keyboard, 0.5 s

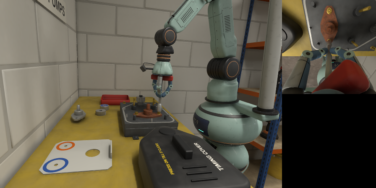R 97 147 714, -1 100 0, 33 0 94, 6, tips 0 -11 146, 10 5 146, -10 5 145. Base. Camera 1161, 1 21 98, 100 -5 0

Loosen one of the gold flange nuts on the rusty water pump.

> a1 f8 x1
